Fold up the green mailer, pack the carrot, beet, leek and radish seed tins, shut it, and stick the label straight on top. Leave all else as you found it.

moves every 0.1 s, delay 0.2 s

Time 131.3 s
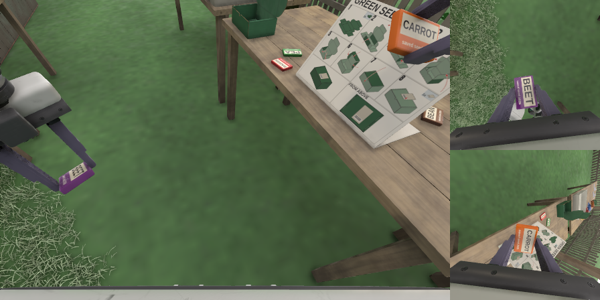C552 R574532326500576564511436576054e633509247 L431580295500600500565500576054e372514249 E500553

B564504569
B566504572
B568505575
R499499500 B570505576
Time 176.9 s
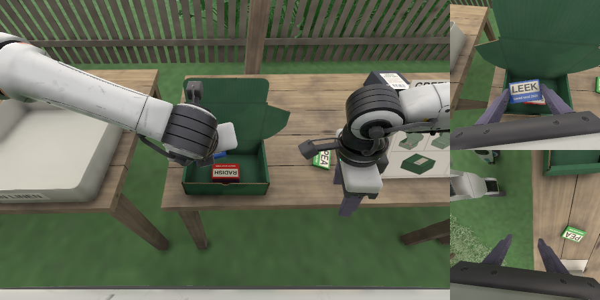C552 R573611297527596495518500598071e620517276 L497608328500585553599494510084e428522300 E500553

L511538500500505503500
L504534500500502501500
L501525500500501500517
L500513500
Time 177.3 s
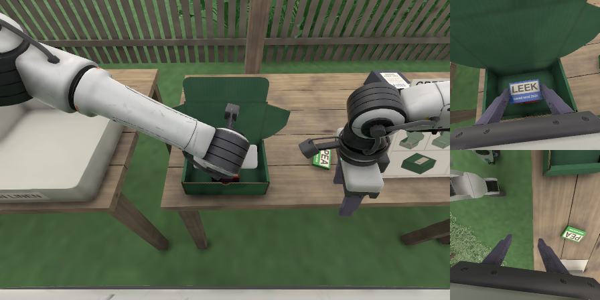C552 R573610297527596495518500598071e620517275 L503623328499586552600501500084e438531302 E500553

L500504500
hold
hold
hold
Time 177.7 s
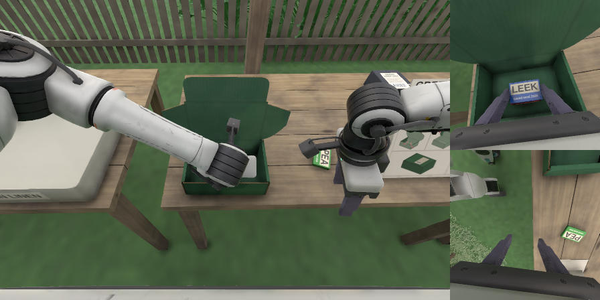C552 R573610297527596495518500598071e620517275 L504626328500585552600500499089e438533302 E500553

hold
hold
R496497511501499507496 L499477500e497482499
R493494522501498515491 L497457498500501500500e488469498
R493492525501497517500 L489462490501508499500e472472495
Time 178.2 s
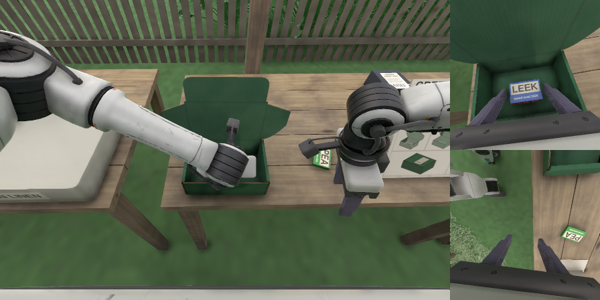C552 R572609300520598496517501598071e621517274 L503619328500585552600500499101e437530302 E500553

R492493525502497517487 L478479483501514498500e459480491
R491493525502497517500 L472489480502517498500
R491492526502497517496 L473491480502518498500
R492493526502497517500 L474493480502518498500
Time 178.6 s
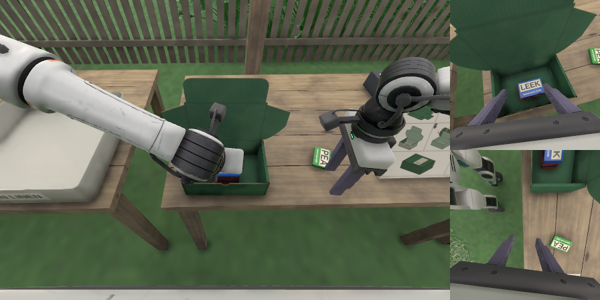C552 R569607310497600498513503599058e628520266 L495611322512584553598498482101e421521298 E500553

R492493526502498517495 L474494483502518498497
R491493526502498518500 L474494487502518498500e444501465
R492493525502497518496 L475494492501517499493e446508460
R492492525502497517500 L476495498501517499500e451510456
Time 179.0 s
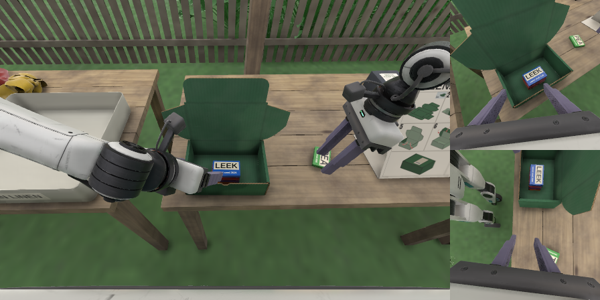C552 R565604322471596499509503600049e630524264 L484608315529582550589496455101e397520286 E500553

R492492526502497517496 L478494504502518498494e457506454
R492493526502497517500 L478494509502518498500e466503457
R492493526503498516496 L479495513502518498493e477502465
R492494527503498515500 L482496516502517498500e488497478
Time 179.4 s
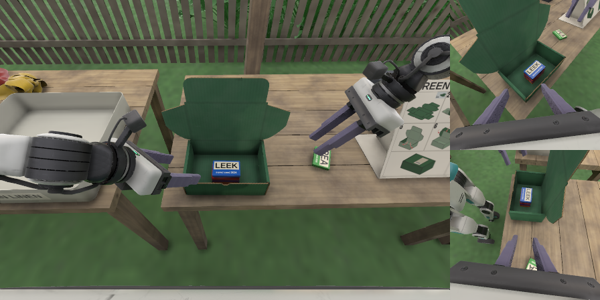C552 R562600334445583500503502600037e629529267 L473605316546579541572495430081e378523266 E500553

R493495527502498514500 L484495517502515499500e493494487
R495497530501498511500 L485495518502514499492e496501492
R496499535501499506500 L485496520502514499500e496510495
R495501538500500504500 L485496522502515499492
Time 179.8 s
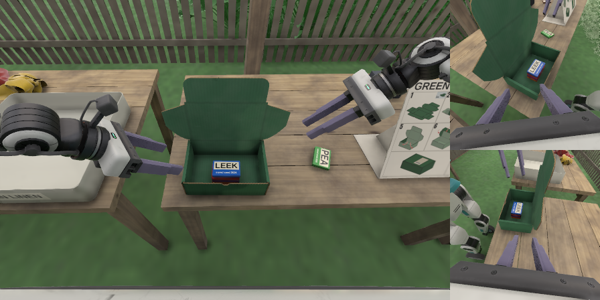C552 R559598345431572500500500600037e623534274 L466603323555577533557495418073e374522259 E500553

R487502537500501506503 L484496524502517498500
R476504532501501509507 L484496527502518498491
R464505518501501512500 L483495528502519497500
R458505505500501514500 L483494529503519497492
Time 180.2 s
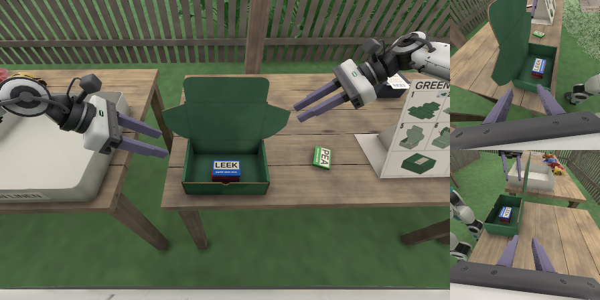C552 R550599362422563499499500600040e609540287 L458601335564574518531496405056e375528262 E500553

R472503500500501510500e494511502 L484494529503518497500
R490500500 L488495528503517497500
R499499500501500501500 L509499522503513494500
L532502513502507490500
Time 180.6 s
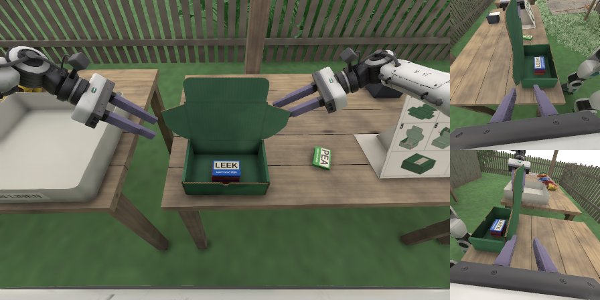C552 R540600362415553500500500600044e605546289 L452599348572570503505499400048e383533274 E500553

L546504506501503488500
L551505502501500487497
L553505501501499487500e514518510
L551505500500500488500
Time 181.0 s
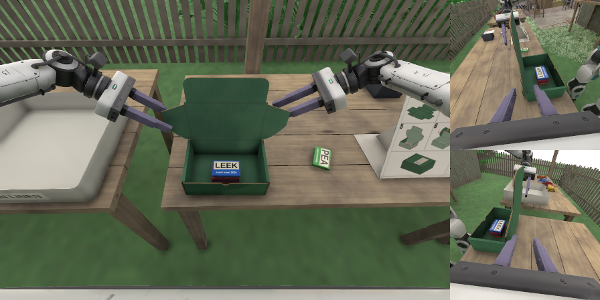C552 R541600362415553500500499600044e605546289 L473601350584555500500500400048e391541282 E500553

L533503500500500492500
hold
hold
L499500500500499500460
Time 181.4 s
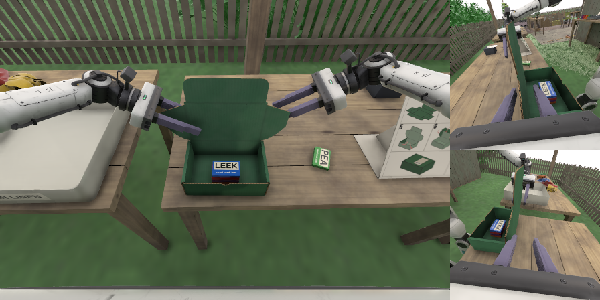C552 R541601362415553500500500600044e605546289 L485602350588547500500500400045e396547285 E500553

L500500500500500500460
L500500500500500500476
hold
hold
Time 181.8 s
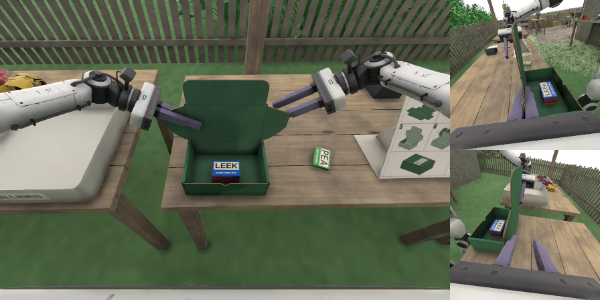C552 R541600362415553500500500600044e605546289 L484602350588547500500500400002e396547285 E500553

hold
R500500499500500500516
R500500492500500504500
R500500483500500507500
R498500476500500505500
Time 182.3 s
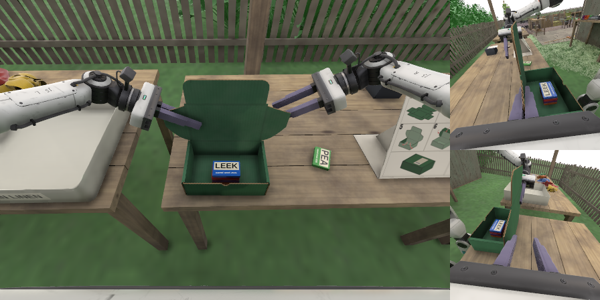C552 R541601359413550500500500600060e607547288 L485602350588547500500500400002e396547285 E500553

R492500472500500502494
R481500471
R471500472499499501488
R466500482
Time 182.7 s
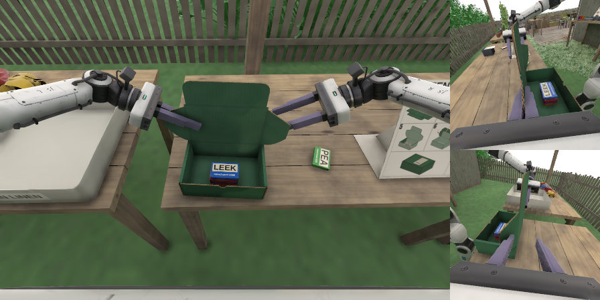C552 R535601348412547501501499600047e617547280 L484602350588547498498500400002e397547285 E500553

R465500493499498501487
R465500503500499505500
R468500507500500509488
R471500509500500510500e482515511
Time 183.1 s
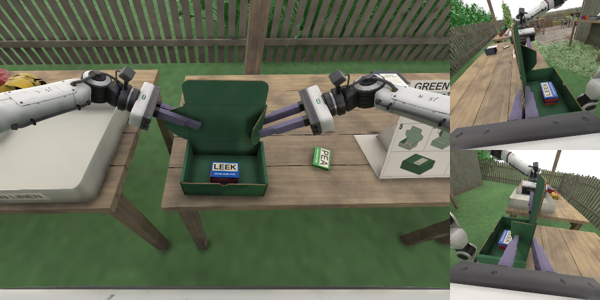C552 R523601346410544500500500600034e615549281 L484602350588547500500500400002e396547285 E500553

R470500508500500509500
R475499506500500509500
R483498503500500509500
R492499501500501506500
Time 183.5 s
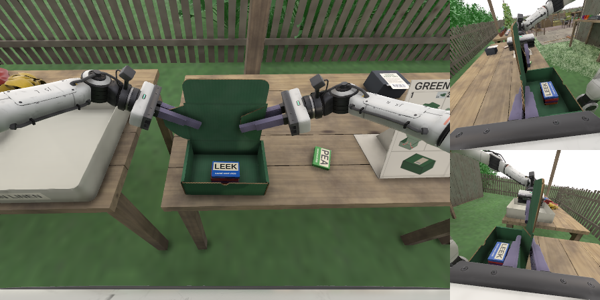C552 R511600349405531499499500600022e607556285 L484602350588547500500500400002e396547285 E500553

R497499500
hold
R500500501500500500478
hold
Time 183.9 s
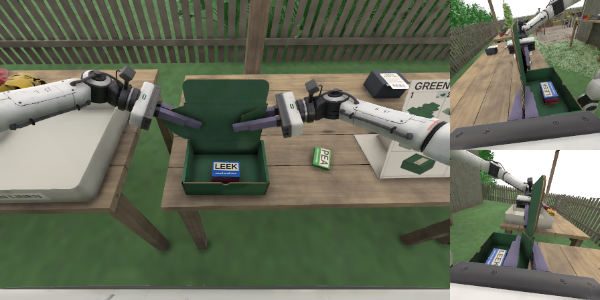C552 R509600349403526500500500600022e606558285 L484602350588547501501500400002e396547285 E500553

R500500501
hold
hold
hold
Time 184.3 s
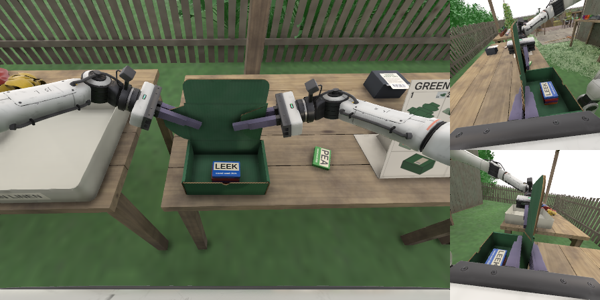C552 R509600349403526500500500600012e605558285 L484602350588547501501500400002e396547285 E500553

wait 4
L500500501500500500523
L500500502500501500500
hold
L496500501500500501500
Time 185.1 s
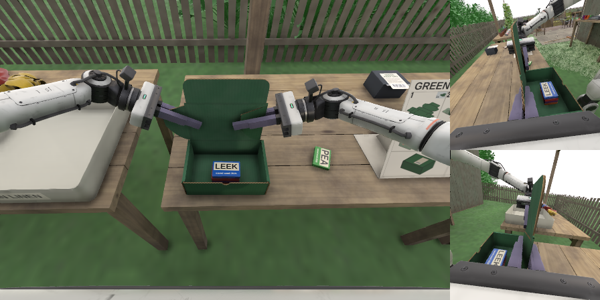C552 R509600349403526500500500600011e605558285 L484602351588547500500500400006e396547285 E500553

L480497500500500503500
L461494500500500506500
L452493501500500507500
L452493500500500507500e487484491
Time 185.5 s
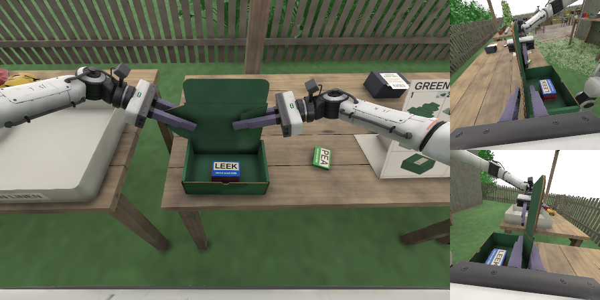C552 R509600349403526500500500600011e605558285 L473600351585552500500500400025e393544283 E500553

R500500500 L453493500500500507500
L457493502500500507474
L477497512500500503500
L502499520500500497500
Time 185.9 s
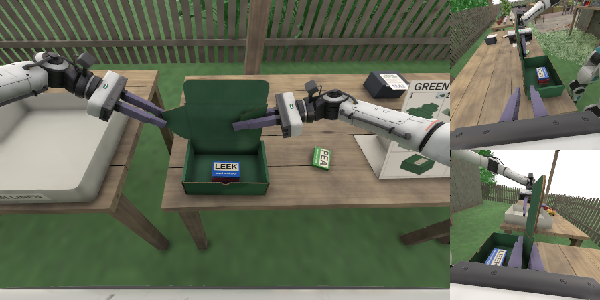C552 R509600349403526500500500600011e605559285 L455598351580560500500500400025e388539279 E500553

L526502513500501490500
L537503500500500487500
L527502487500500491500
L511500479
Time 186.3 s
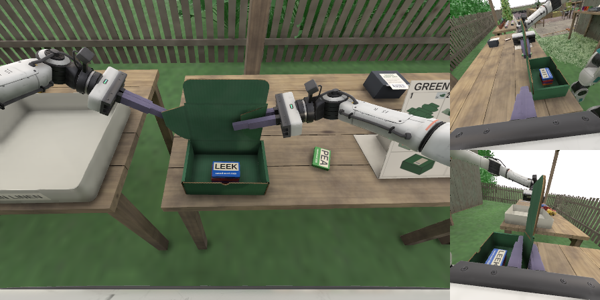C552 R509600349403526500500500600011e605558285 L465598355588548500500500400000e394545284 E500553

L506499476
L511500475e483495484
L517500483e493495494
L521499493
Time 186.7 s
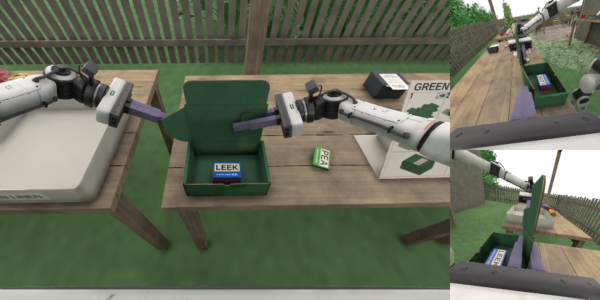C552 R509600349403526498498500600011e605558286 L468598346588548501500501400000e387544277 E500553

L521499498
L518499499500500499500
L511499500
L506500499
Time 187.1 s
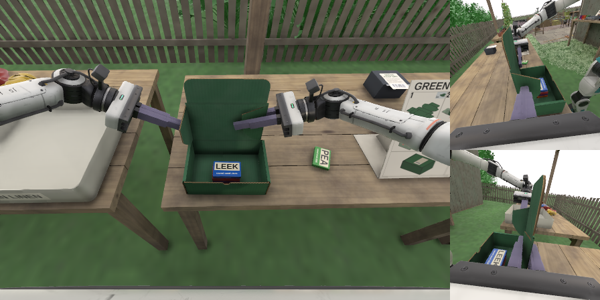C552 R509600349403526500500500600011e605558285 L475598344588547500500500400000e388544278 E500553

hold
hold
R497500496505500500500 L502501497
R497501492511500500500 L502501493
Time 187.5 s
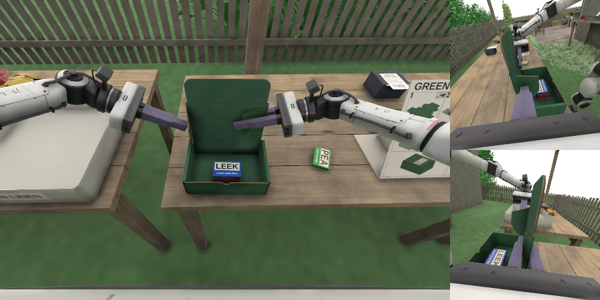C552 R509600349403526500500500600011e605558285 L476598344588547500500500400000e388544278 E500553

R498502489515500500500 L502502489
R498503487517499500500 L502504487
R497504486518499500500 L502506486
R497505487519499500500 L502507486
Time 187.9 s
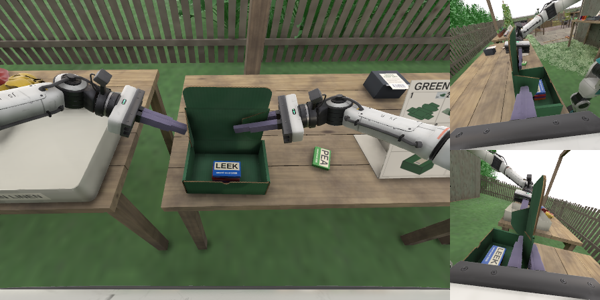C552 R509601346403525506501480598011e611560280 L476599340588547501500500400000e385544275 E500553

R498506487519499500500 L502507487
R498507487519499500500 L502508487
R498508487519499500500 L502510488
R498509488519499500500e505511488 L502511489
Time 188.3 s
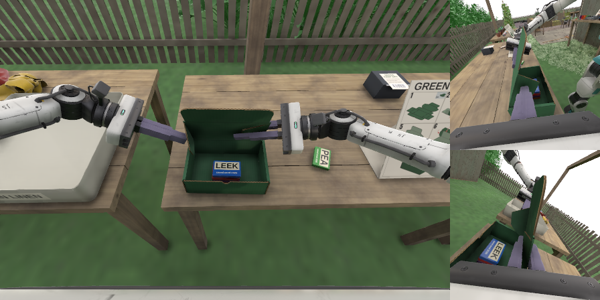C552 R509603341404523513501454589011e616564273 L476602334588547501500500400000e382545272 E500553

R498510488518499500500 L501511489
R498509489517499500500 L501511490e498501497
R498507493511499500500 L502507494
hold
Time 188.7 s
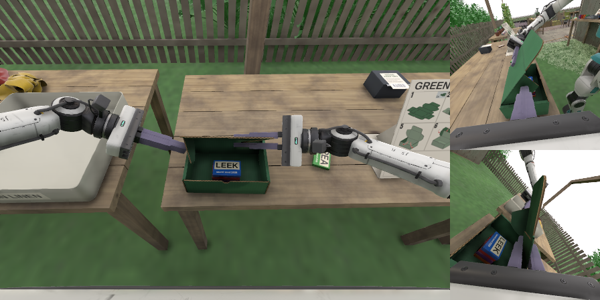C552 R509606336404519519501430571011e618569267 L476607328588547500500500400000e381546269 E500553

hold
hold
L488488499
L476474498500499501500
L481464496499496502500
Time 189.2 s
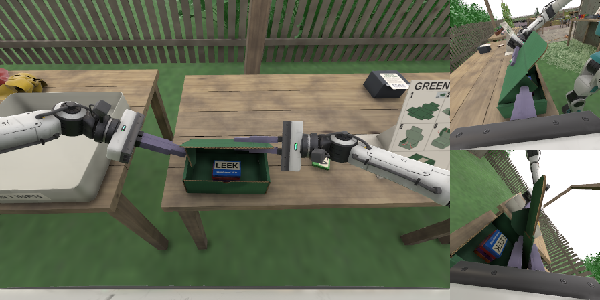C552 R509606336404518519500429571011e618570267 L474605328588547500500500400000e379545268 E500553

L494459495499492503500
L503456495499490503500
L508458495499489503500
L521471495500489504500e497482492
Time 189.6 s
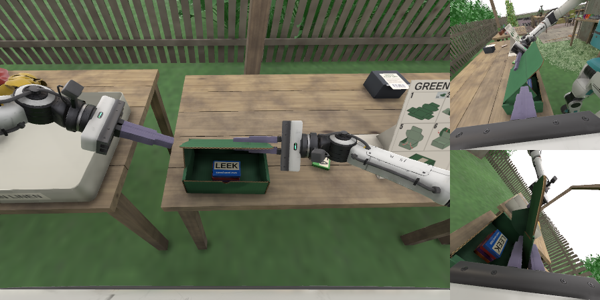C552 R509606336403518519500429571011e617570267 L469590326586550508509500400000e373536258 E500553

L534484495499489504500e505481508
L542493496499489503500e510479518
L543498496499490502500e516475525
L537502492499493501500
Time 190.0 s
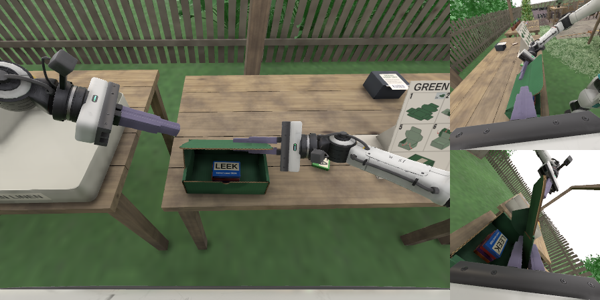C552 R509607336403518519500429571011e617570267 L480580324581555521526500403000e374528260 E500553

L529507489500495501500
L522511486500496501500e520470518
L512514482e510488509
L503517481499500500500e496512500
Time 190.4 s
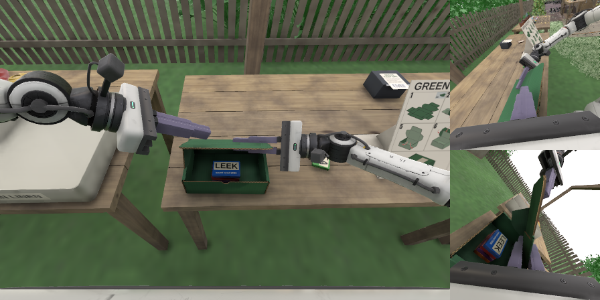C552 R509607336403518519500429570011e617570267 L497582319576557529535501406000e382515270 E500553

L499520485e491525498
L499523489e492526499
R501500502500501500500 L499526491e497525501
R501501501502501500500 L499528493e497524501
